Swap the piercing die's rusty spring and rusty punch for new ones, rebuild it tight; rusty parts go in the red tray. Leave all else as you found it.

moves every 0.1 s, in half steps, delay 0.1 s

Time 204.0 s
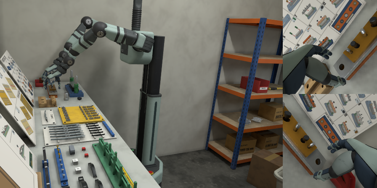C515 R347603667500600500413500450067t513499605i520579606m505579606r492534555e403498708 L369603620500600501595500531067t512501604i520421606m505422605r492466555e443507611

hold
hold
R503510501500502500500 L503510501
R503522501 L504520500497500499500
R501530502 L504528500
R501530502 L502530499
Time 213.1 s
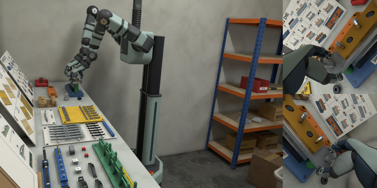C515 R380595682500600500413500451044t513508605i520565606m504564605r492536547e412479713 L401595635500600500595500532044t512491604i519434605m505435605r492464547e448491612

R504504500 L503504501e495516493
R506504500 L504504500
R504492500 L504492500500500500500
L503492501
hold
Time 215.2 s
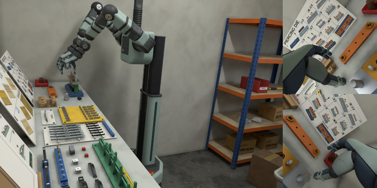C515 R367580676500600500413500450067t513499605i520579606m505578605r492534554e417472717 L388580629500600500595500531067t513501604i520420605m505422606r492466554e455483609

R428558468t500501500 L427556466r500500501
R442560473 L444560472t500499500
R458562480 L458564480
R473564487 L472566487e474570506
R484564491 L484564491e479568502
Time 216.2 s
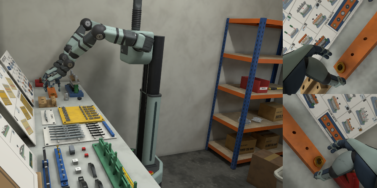C515 R348608667500600500413500450066t513500605i520579606m505579605r492534555e402502707 L368607621500600500595500530067t513500604i519421605m505421606r492466555e442511611

R503498501
hold
L502498499
R500498500 L501498497
R500498500 L499498498
hold
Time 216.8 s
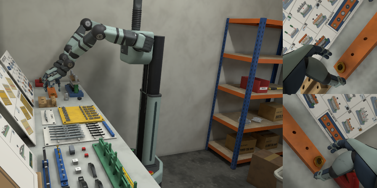C515 R348608667500600500413500450066t513500605i520579606m505579605r492534555e402502707 L368607621500600500595500530067t513500604i519421605m505421606r492466555e442511611

L502498499
hold
hold
R501510502 L504510499
R499524503 L504524499
R501532502499500498500 L504532499
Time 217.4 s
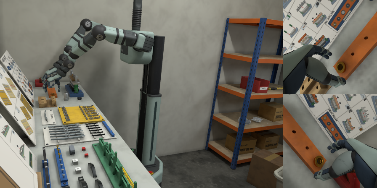C515 R347609667500600500413500450066t513500605i520579606m505579605r492534555e402503707 L368609620500600500595500530067t513500604i519421605m505421606r492466555e442512611

R501532502 L504534500
R503528501 L503526501
R503520501 L503518503
L504508500500500500500
hold
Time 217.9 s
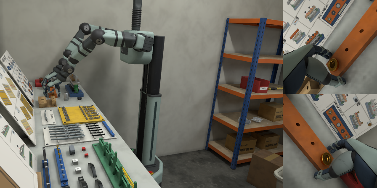C515 R347617667501600500413501450066t513500605i520579606m505579605r492534555e400510706 L368616620500600500595500530067t513500604i519421605m505421606r492466555e440518612

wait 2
Rm500498500 Lt500498500i500501500m500501500
Rt500504500i499497500m500495500 Lt500495500i500504500m500505500
Lt500495500i500504500
Ri500497500m500495500 Lt500495500i500504500m500505500
Rt500504500i500497500m500495500 Lt500495500i500504500m500505500
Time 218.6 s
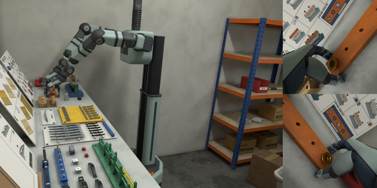C515 R347617667501600500413501450060t513503605i520576606m505574605r492534555e400510706 L368616620500600500595500530058t513496604i519425605m505425606r492466555e440518612

Ri500497500m500495500 Lt500495500i500505500m500505500
Rt500504500i500497500m500495500 Lt500495500i501504500m500505500
Rt500500499i500497500m500495500 Lt500501500i501505500m500505500
R502500499t500498500i500497500m500495500 Lt500501500i500505500m500505500
Rt500498500i500497500m500495500 Li500505500m500503500
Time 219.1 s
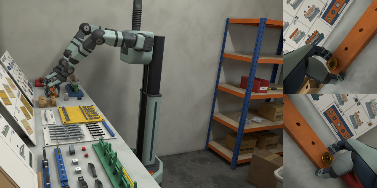C515 R347617667501600500413501450052t513505604i520572606m505567605r492534555e400510706 L368616620500600500595500530049t513493604i520431605m505432606r492466555e440518612

Ri500496500m500495500 L503500501t500492500i500502500m500502499
Rm500500499 Lt501480498i499506499m500507498r500500498
Ri500496500m500501500 Lt502470494i499511498m500511496
Ri500495500 Lt502470494i499513498m500513496r500500497
R503498501i500495500 Lt502470493i499515498m499515496
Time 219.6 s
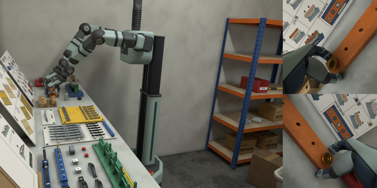C515 R347617667501600500413500450050t513504605i520567606m505566605r492534555e400510706 L368616620500600500595500530045t513490604i520432605m506434605r492466553e440518612

Rt500506500i500497499m500497499 Lr500500498
Rt501517499i499492499m500492498r500500498 Lr500500498
Rt501527496i499487497m500487496 Lr500500498
R503494501t502529495i499485497m499487496r500500497 L502496499
R503480501t502530494i499483496m499484495 L502482499r500500498
R503460501r500500498 L503460501500500500500
R505430502r500500498 L504430500
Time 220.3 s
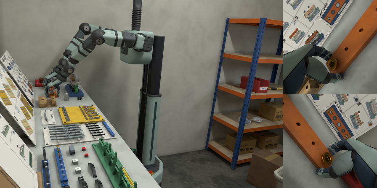C515 R347615667501600500413501451045t513507605i520565605m505564605r492534552e401507707 L368615620500600500595500530045t513490605i520433605m505434605r492466549e441515611

R510404505t501530494m500485496r500500498 L510404505t501470493r500499499
R517396506 L517396506
R523402510r500500498 L525402510
R531412514 L533412513
R539418519 L539418517r499499499
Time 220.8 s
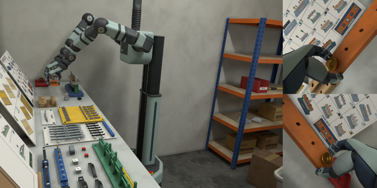C515 R350592669501600500413500451045t514507605i520565605m505563606r492534549e408486711 L372592622500600500595500530045t513490605i520433605m505434605r492465548e447496609

R552430525t500530494i498484497r500501499 L552432523e531450490
R563444529 L564444527
R571462533 L572462530
R573476534 L575476533
R573488534r500501499 L575488533
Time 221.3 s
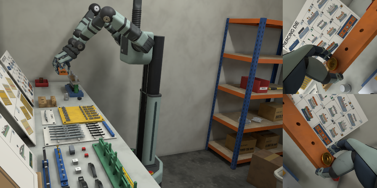C515 R366579676500600500413500450045t514507605i520565605m506563606r492535548e418471718 L387578628500600500595500530045t513490605i520433605m505434605r491464547e456483608

R568494532 L570494531
R555498526 L554498524
R538496520 L539498517
R519496510 L523496508
R508496503
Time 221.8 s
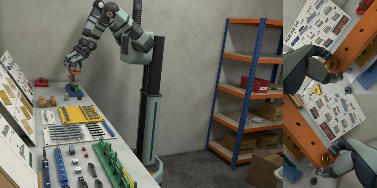C515 R379578683500600500413500450045t514507605i520565605m506563606r492536547e422467720 L401578635500600500595500530045t513490605i520433605m505434605r491464547e458479610

hold
hold
hold
R503498501501498502500 L504498500
R503502501t499530494i499484497m499485495 L506504500500498500500
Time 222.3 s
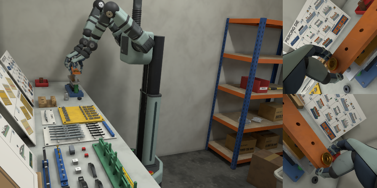C515 R380578683501600500413500450045t514507605i520565605m506563606r492536547e422467720 L401578635500600500595500530045t513490605i520433605m505434605r491464547e458479610

R502506499 L506508498
R502506499 L504506499
R503506501 L504506499
R503506501 L504506500
R503506501 L504506500
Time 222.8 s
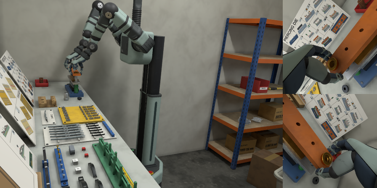C515 R380581682500600500414500450045t513507605i520565606m505563606r492536547e420468719 L401581635500600500595500531045t513490605i520433605m505434605r491464547e456480610

R503506501 L504506499
R503506501 L504506499
R503506501 L504506499
R503506501 L504506499
R503506501 L504508499
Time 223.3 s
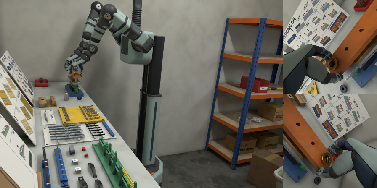C515 R380584682500600500413500450045t513507605i520565606m505563606r492536547e418471718 L402584635500600500595500531045t513490605i520433605m505434605r491464547e455482611

R503506501 L504508500
R503506501 L504506500
R503506501 L504506499
R504506500t498530494 L504506499
R504506500 L504506500
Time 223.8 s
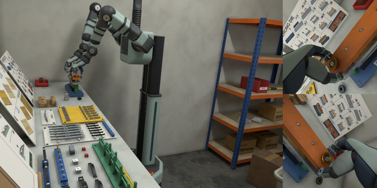C515 R380587682500600500413500450045t513507605i520565606m505563606r492536547e416473717 L402587635500600500595500531045t513490605i520433605m505434605r491464547e453485611

R503506501 L504506500
R503506501 L504506499
R503506503500498500500 L504506499
R505506502 L504506499
L504508499
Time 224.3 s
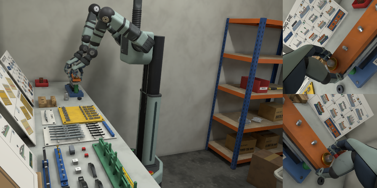C515 R380590682500600500414500450044t513507605i520565606m505563606r492536547e415475716 L402589635500600500595500531045t513490605i520433605m505434605r491464547e451486611

R503506501
R500496500500500500500 L500496500500500500500
R503496501 L502496499
hold
hold
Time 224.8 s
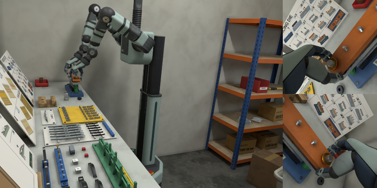C515 R379590682500600500413499450045t513507605i520565606m505563605r492536547e415475716 L401590635499600500595500531045t513490605i520433605m505434605r491464547e451487611

hold
hold
R505502502502498499500t498523497i499488498m500489497 L504504499502500499500t500477495i499511498m500511497
R505504502t499508500i500496500m500496499 Lt500492499i500504499m500504499
Rt500499500i500501500m500501500 Lt500501500i500499500m500499500
R503500501 L504498500
